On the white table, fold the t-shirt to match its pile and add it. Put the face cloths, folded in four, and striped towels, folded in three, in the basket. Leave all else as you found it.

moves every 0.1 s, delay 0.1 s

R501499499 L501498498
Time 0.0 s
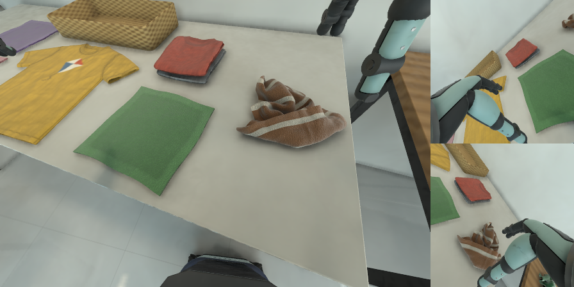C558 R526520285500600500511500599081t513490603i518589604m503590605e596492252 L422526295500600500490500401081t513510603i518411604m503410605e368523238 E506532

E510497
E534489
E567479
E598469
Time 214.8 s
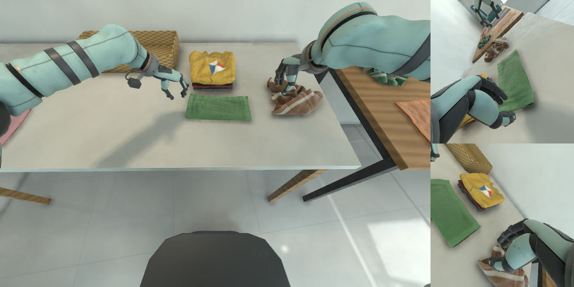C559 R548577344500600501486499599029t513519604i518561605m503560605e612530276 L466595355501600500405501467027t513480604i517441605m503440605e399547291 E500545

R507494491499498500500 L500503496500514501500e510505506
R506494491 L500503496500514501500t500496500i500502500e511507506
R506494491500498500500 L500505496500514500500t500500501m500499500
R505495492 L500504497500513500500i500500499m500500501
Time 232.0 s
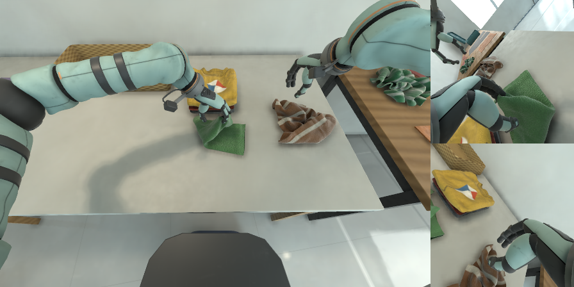C559 R553574338500600500481500598029t513519604i518561605m503560605e617528268 L497595328499600501400499499043t512488604i518430605m504434605e410548296 E500545

hold
Lm500495501
hold
hold
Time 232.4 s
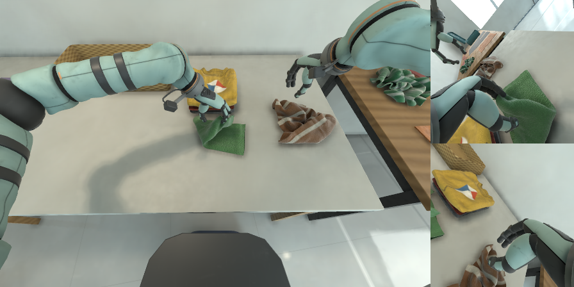C559 R553574338500600500481500598029t513519604i518561605m503560605e617528269 L497595328499600501400499499043t512488604i518434605m503431606e410548296 E500545

hold
hold
hold
L496498498i500499500m501500499
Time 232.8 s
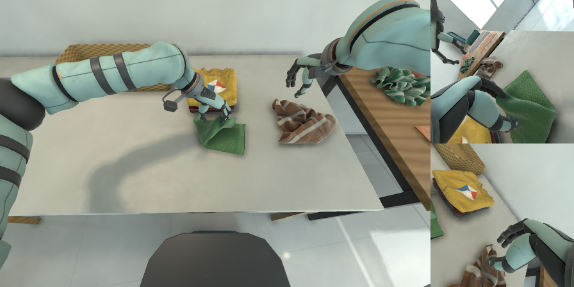C559 R553574338500600500481500598029t513519604i518561605m503560605e617528269 L497595328499600501400499499043t512488604i517436605m503430606e410548296 E500545

L491497498
L486496497i501498500m501501499
L482496496i501498501m500502500
L478496496
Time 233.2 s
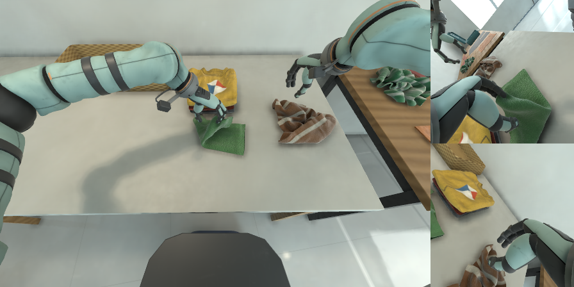C559 R553574338500600500481500598029t513519604i518561605m503560605e617528268 L492594327499600501400499499044t512488604i518434605m504430605e405548294 E500545

L476497495i500498500m500503500
L476498495e483497490
L476498495i499498500m500502500e484497489
L476499495e484499489
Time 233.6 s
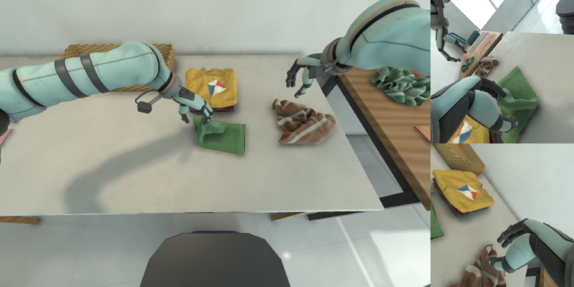C559 R553574338500600500481500598029t513519604i518561605m503560605e617528269 L481594326500600501400500499043t512488604i518433605m504432605e397547289 E500545

L476502494
L476505494m500502500
L476506495
L477509495i500498500
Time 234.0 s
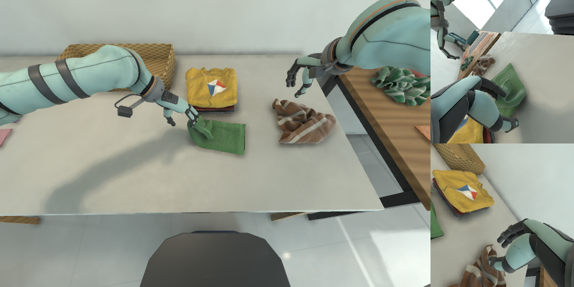C559 R553574337500600500481500598029t513519604i518561605m503560605e617528268 L471596324500600501400500499043t512488604i518433606m503432605e389547283 E500545

L479510496
L481512498
L482513499
L484514499
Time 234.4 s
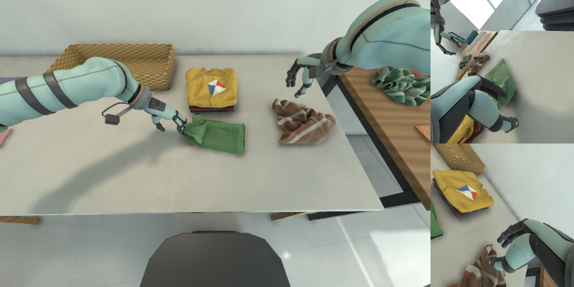C559 R553574338500600500481500598029t513519604i518561605m503560605e617528269 L462602323500600501400500499044t512488604i518432606m503432605e384549278 E500545

L486513499i500499499
L490510499
L494507499
Li500499500
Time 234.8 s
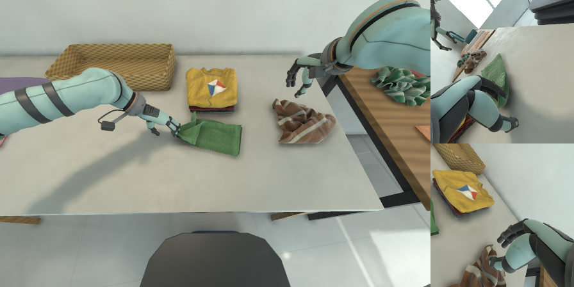C559 R553574338500600500481500598029t513519604i518561605m503560605e617528269 L458607323500600501400500499043t512488604i518432605m503432605e382552276 E500545

hold
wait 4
Lt501501500m500500499
Lt500505501i499495501m500507498
Lt500512501i497487501m500520486
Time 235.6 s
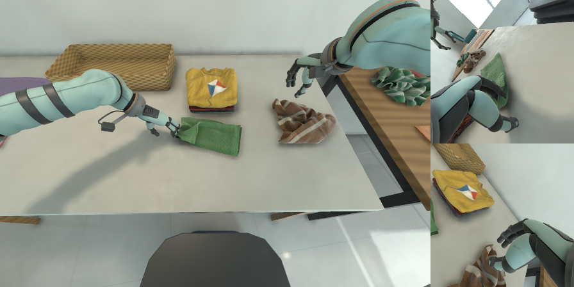C559 R553574338500600500481500598029t513519604i518561605m503560605e617528269 L457607323499600501400499499044t512489604i518432605m503432605e382552276 E500545

Lt500518499i496482499m501528470
Lt500517498i496485498m502521465
Lm501511476
Li499497499
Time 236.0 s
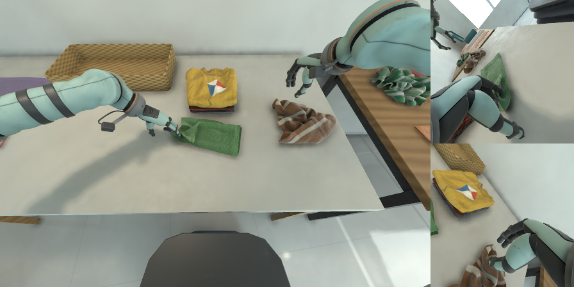C559 R553574338500600500481500598029t513519604i518561605m503560605e617528269 L457607323499600501400499499058t512508604i514413604m505461572e382552276 E500545

Lm500502494
Lm500500495
hold
hold
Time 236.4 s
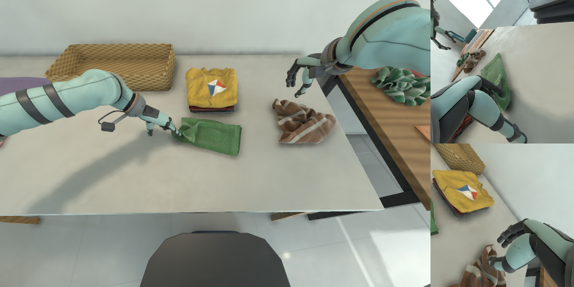C559 R553574338500600500481500598029t513519604i518561605m503560605e617528269 L457607323499600501400499499060t512511603i513414605m505463563e382552276 E500545

L502501499
L503503499
L505504499
L506505499
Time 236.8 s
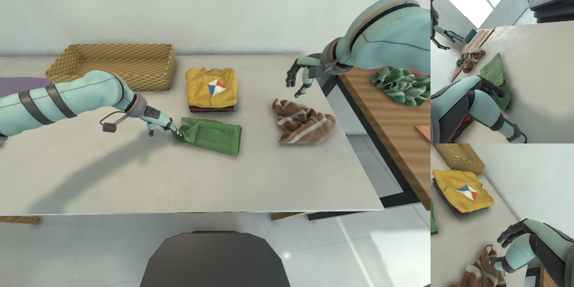C559 R553574338500600500481500598029t513519604i518561605m503560605e617528269 L458609323499600501400499499060t512511603i513414605m505463562e383553277 E500545

L504503502
L502499506
L501497510
L501497514
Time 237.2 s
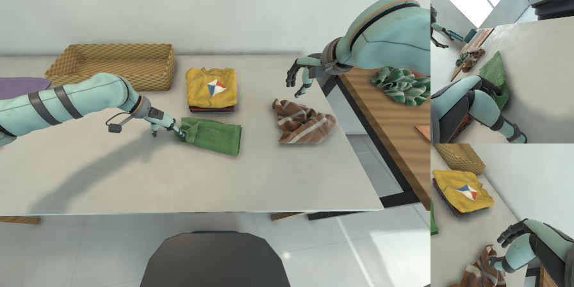C559 R553574338500600500481500598029t513519604i518561605m503560605e617528269 L460610325499600500400499499060t512511603i513414605m505463562e385554279 E500545

L500497515
L500497514
L498495513500500500500
L497494512
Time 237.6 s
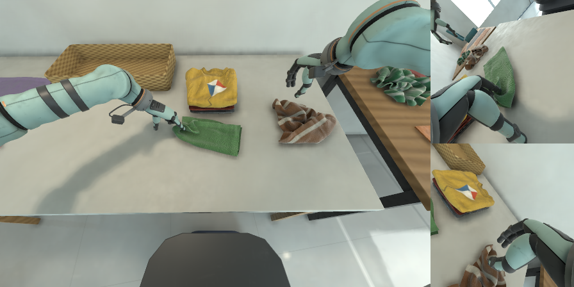C559 R553574338500600500481500598029t513519604i518561605m503560605e617528269 L460609332500600500400500499060t512511603i513414605m505463562e388555282 E500545

L496495511
L495496511
L494498513
L494499513e509500507
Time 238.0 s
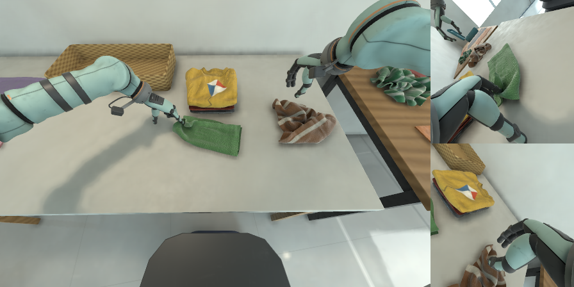C559 R553574338500600500481500598029t513519604i518561605m503560605e617528269 L458608337500600500400500499060t512511603i513414605m505463562e390555283 E500545

L494499511e507499506
L494499507
L494497503
L494493501
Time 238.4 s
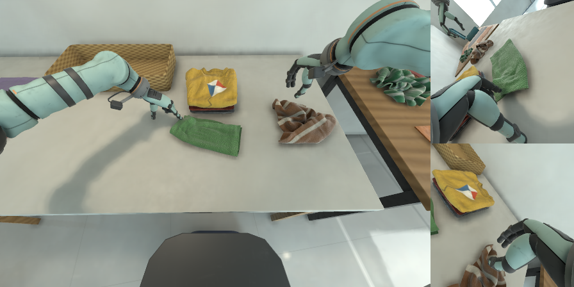C559 R553574337500600500481500598029t513519604i518561605m503560605e617528268 L455608342500600500400500499060t512511603i513414605m505463562e392555285 E500545

L494489500
L494486500
L495485499
L496486499
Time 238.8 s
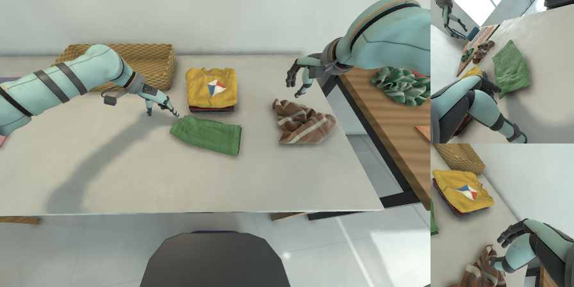C559 R553574337500600500481500598029t513519604i518561605m503560605e617528268 L453604343500600500400500499060t512511603i513414605m505463562e390552284 E500545

L497488499
L497491499
hold
L500497499
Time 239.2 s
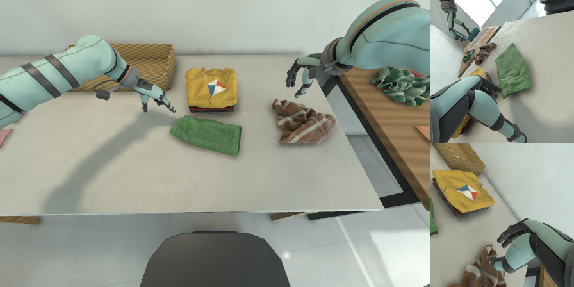C559 R553574338500600500481500598029t513519604i518561605m503560605e617528269 L451600343500600500400500499060t512511603i513414605m505463562e390551284 E500545

hold
hold
L504498497500501500500t501498501i500499500
L508497495500503500500t500497501i499503501
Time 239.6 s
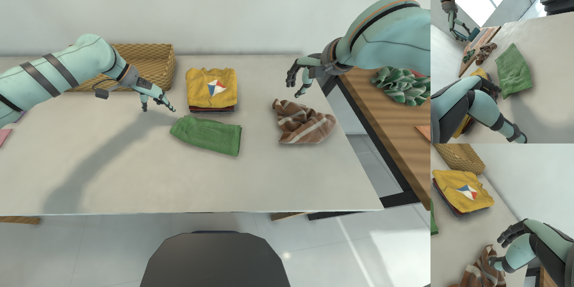C559 R553574337500600500481500598029t513519604i518561605m503560605e617528268 L452599343500600500400500499060t512511603i513414605m505463562e390550284 E500545

L513496493500504500500t500495501
L518496490500505500500t500495501i500505501
L523496488500507500500t500494500i500504500
L525496488500508500500t500492500i500505500
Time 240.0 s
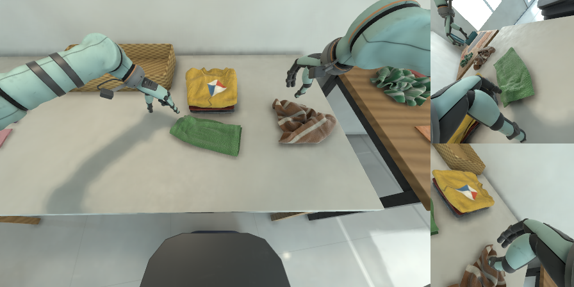C559 R553574337500600500481500598029t513519604i518561605m503560605e617528268 L458599340499600500400499507052t513505605i513418606m505463562e393551286 E500545

L526497488500508499500t500490500i500509499
L525497489500508499500t500490501i500510501m500500499
L525497489500508500500t500499500i500499500m501500500
L525498489500508500500t500496500i500501500e516499510
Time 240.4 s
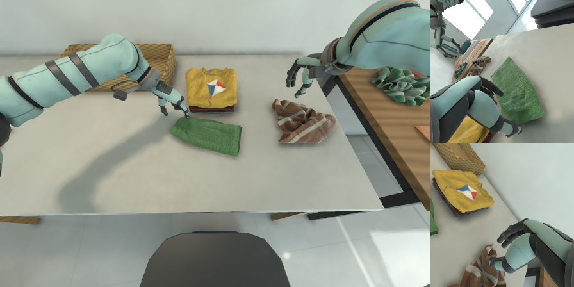C559 R553574337500600500481500598029t513519604i518561605m503560605e617528268 L470598335500600500402500519036t513494605i513428606m505463562e398552290 E500545

L525499489500506500500t500492499i500506499m500500501
L526501489500504500500t500491499i500508499
L528504489t500497500i500503500
L528508489500501499500t501480496i502520496m500500498
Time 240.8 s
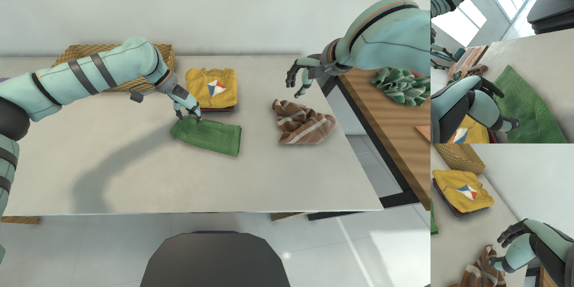C559 R553574338500600500481500598029t513519604i518561605m503560605e617528269 L481599331499600500404499527027t513487604i513433605m505463563e405552294 E500545

L523511491t500498500i500503500m500501500
L516514494t501483496i502517496m500500499
L508516496t499507501i499493501m500500501
L502517498i499493501
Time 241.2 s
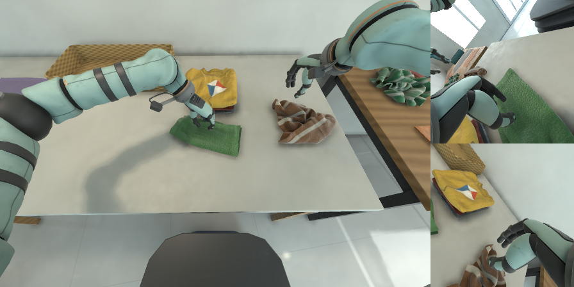C559 R553574338500600500481500598029t513519604i518561605m503560605e617528269 L490605328500600500404500528008t513475603i514446603m505464562e409557295 E500545

L499514499
L499510499t500505501
L499505499
hold
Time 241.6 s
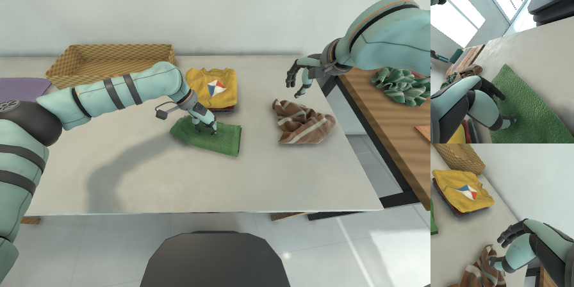C559 R553574338500600500481500598029t513519604i518561605m503560605e617528269 L491611327500600500404500528023t512485604i513436605m505463562e410560295 E500545

L500499499
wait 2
L499499499
L499501499
L500502499
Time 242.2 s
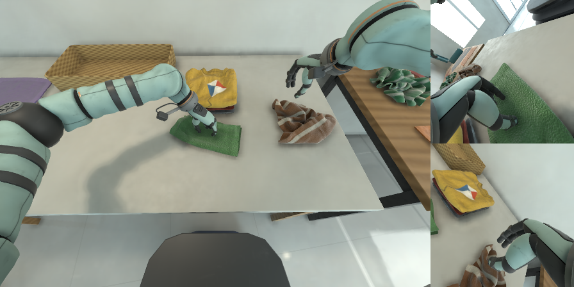C559 R553574338500600500481500598029t513519604i518561605m503560605e617528269 L491612328500600500404500528023t512486605i513436605m505463562e410560295 E500545

L500501499
L499501499
L499502499t500497500i500502500
Lt501490499i501508499m500500499
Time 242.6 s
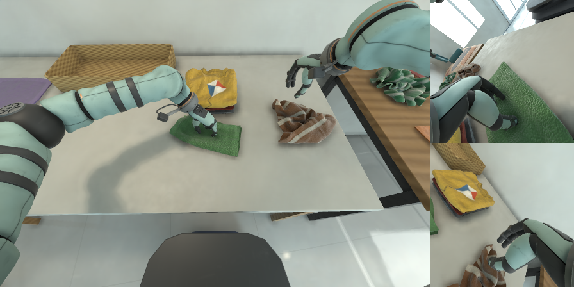C559 R553574338500600500481500598029t513519604i518561605m503560605e617528269 L491613328500600500404500528023t512486605i513436605m505463562e410561295 E500545

Lt502481496i502516497m500500497
Lt502476493i502522494
L500501499t501485496i501513497m500500497
Lt500495500i500504500m500500497
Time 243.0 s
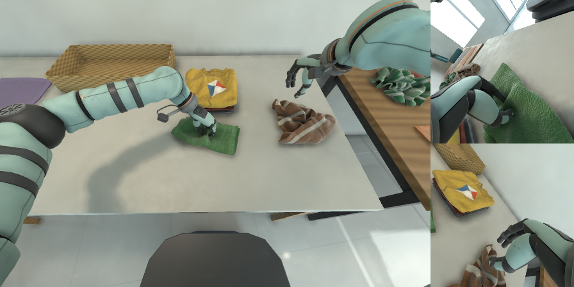C559 R553574338500600500481500598029t513519604i518561605m503560605e617528269 L491613328500600500404500528000t514469602i514451602m505463560e410561295 E500545

L499500499t500499501i500499501
Lt500500501i500499501m500500497
L499501499m500500498
Lt499503501i499498501m500500501
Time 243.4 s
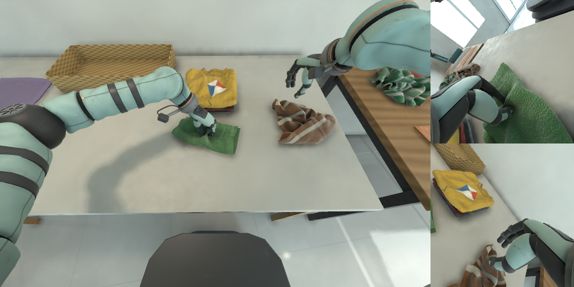C559 R553574338500600500481500598029t513519604i518561605m503560605e617528269 L491613328500600500404500528001t514470603i514449604m505463556e410561295 E500545

Lt499508501i499494501m500501503
L499501499t499511501i499492501m500500506
Lt499510501i499492501
Lt499509501i499492501
Lt500508501i500493501
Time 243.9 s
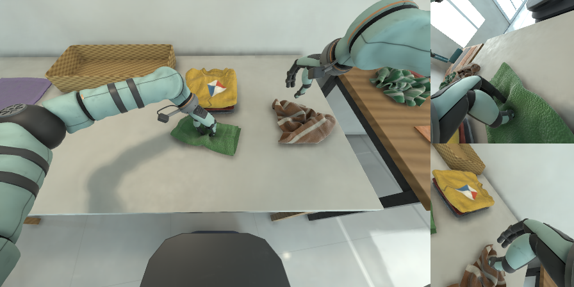C559 R553574338500600500481500598029t513519604i518561605m503560605e617528269 L491613328500600500404500528010t513477603i513445604m505464561e410561295 E500545

Lt500507501i500494501m500500501
Lt500501501i500499501
Lt501489498i501509498m500500499
Lt502477493i503521493m500500497
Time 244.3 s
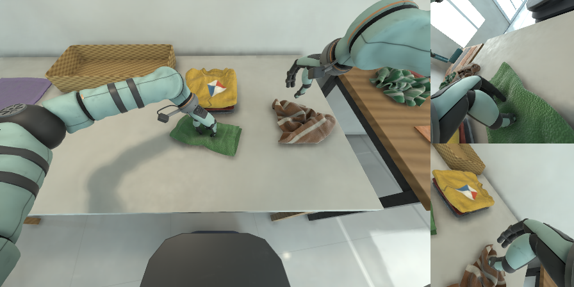C559 R553574338500600500481500598029t513519604i518561605m503560605e617528269 L491613328500600500404500528016t512481604i513441605m505464562e410561295 E500545

L499501499t504468487i505530487
Lt503475489m500500497
Lm500500497
L499500499t502480491i503517492
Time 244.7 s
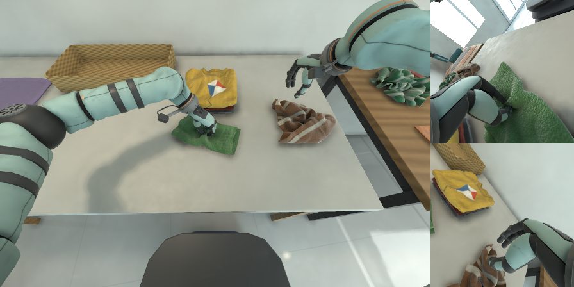C559 R553574338500600500481500598029t513519604i518561605m503560605e617528269 L491613327500600500404500528000t513469602i514453602m505464559e410561295 E500545

L499501499t502484494i503514495m500500497
Lt501490497i501509497
L499502499t500494499i499506499m500500497
L499502499t499493498i498506498
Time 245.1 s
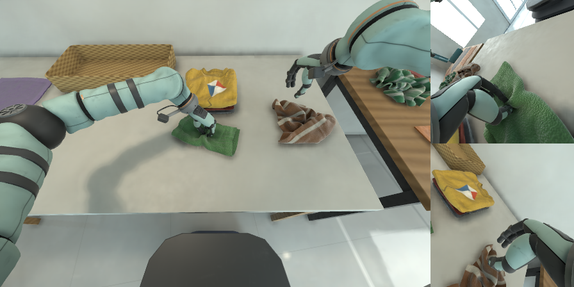C559 R553574338500600500481500598029t513519604i518561605m503560605e617528269 L491613328500600500404500527000t514468602i516453603m505463555e410561295 E500545

Lm500499498
L499502500t501491497i501508497
Lt502481492i502517492m500499500
L499501500t504473487i505524487
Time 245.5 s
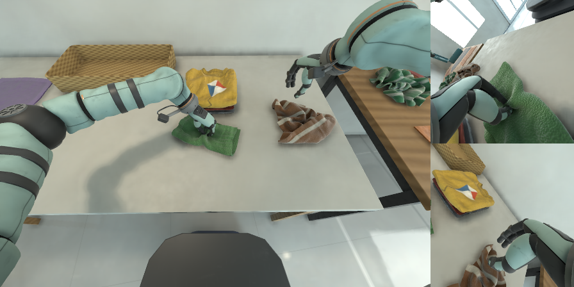C559 R553574338500600500481500598029t513519604i518561605m503560605e617528269 L491613328500600500404500528000t513469603i515453603m505463553e410562295 E500545

Lt503473486i503525486
Lm500500499
Lt504473486
Li505525486
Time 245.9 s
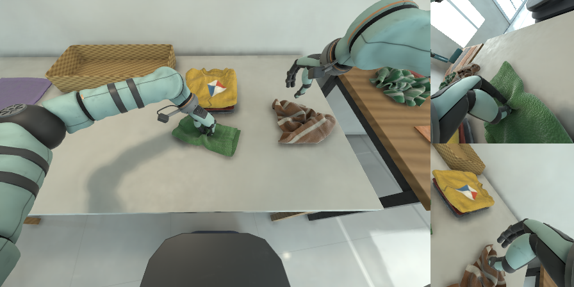C559 R553574338500600500481500598029t513519604i518561605m503560605e617528269 L491613328500600500404500528000t512467603i514453604m506462553e410561295 E500545

hold
Li505526485
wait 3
L499496499
L499492499
L500486499t504473485
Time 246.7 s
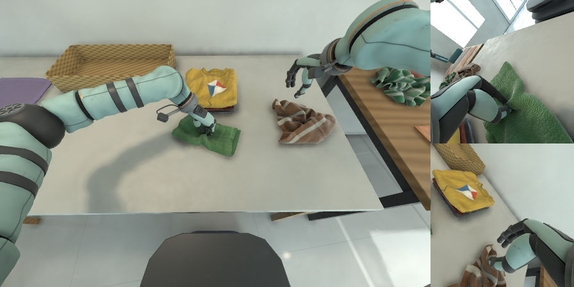C559 R553574338500600500481500598029t513519604i518561605m503560605e617528269 L491612327500600500404500528000t513467603i514453604m506462553e410561295 E500545

L500480498
L499476496
L498474496
L498473497500497500500
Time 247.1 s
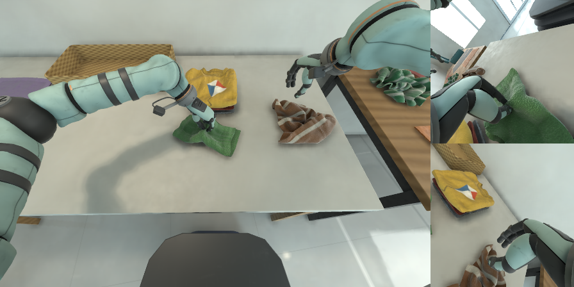C559 R553574338500600500481500598029t513519604i518561605m503560605e617528269 L490604327500600500404500528000t513467603i514453604m506462553e409557295 E500545

L498474497500495500500
L498474496500493500500
L498474495500491500500
L497474495500490500500
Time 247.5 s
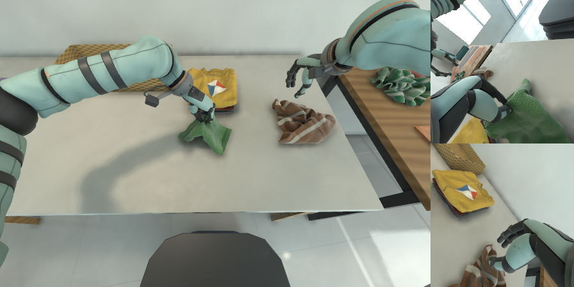C559 R553574338500600500481500598029t513519604i518561605m503560605e617528269 L490591325500600500401500517000t512467603i514453604m506462553e405548294 E500545

L497473495500490500500
L497474495500490500500
L496474495500491500500
L496476495500492500500i505526485e495482496
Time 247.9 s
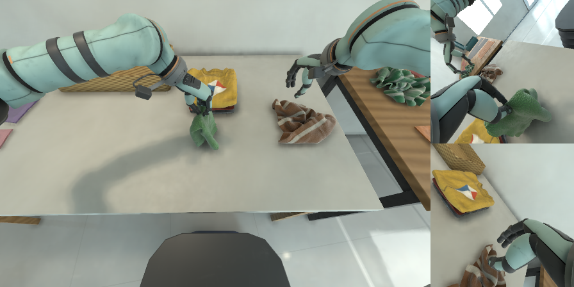C559 R553574338500600500481500598029t513519604i518561605m503560605e617528269 L488580324500600501400500502000t512467603i514453604m506462553e401540292 E500545

L497480495499493500500e496484496
L497485496499494500500
L498489497500496500500t505472485
L499494498i505526485
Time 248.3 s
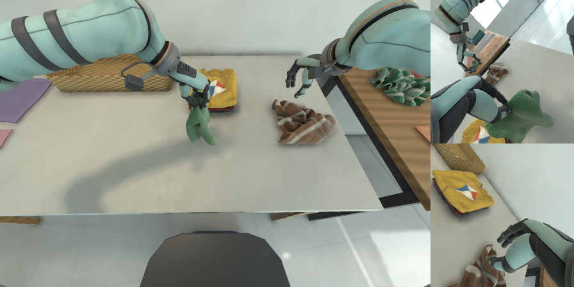C559 R553574338500600500481500598029t513519604i518561605m503560605e617528269 L487574322500600500400500493000t512467603i514453604m506462553e399535290 E500545

hold
hold
Li505527484
hold
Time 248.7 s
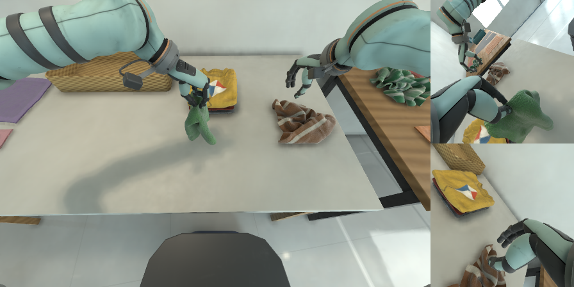C559 R553574338500600500481500598029t513519604i518561605m503560605e617528269 L487573322500600500400500493000t512467603i514453604m506462553e399534290 E500545

hold
hold
hold
hold
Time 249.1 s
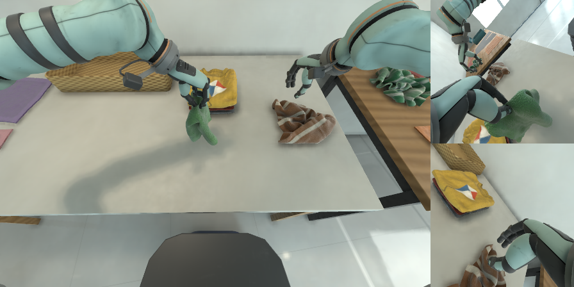C559 R553574338500600500481500598029t513519604i518561605m503560605e617528269 L487573322500600500400500493000t512467603i514453604m506462553e399534290 E500545

hold
hold
hold
hold
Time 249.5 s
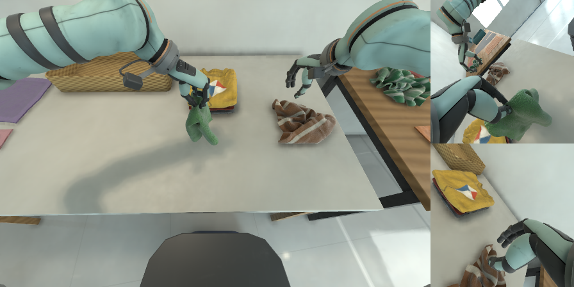C559 R553574338500600500481500598029t513519604i518561605m503560605e617528269 L487573322500600500400500493000t512467603i514453604m506462553e399534290 E500545

hold
hold
hold
hold
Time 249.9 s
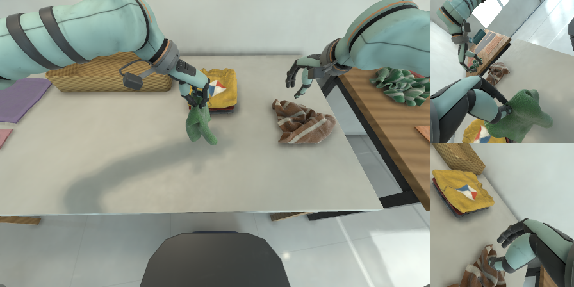C559 R553574338500600500481500598029t513519604i518561605m503560605e617528269 L487573322500600500400500493000t512467603i514453604m506462553e399534290 E500545

hold
hold
hold
hold
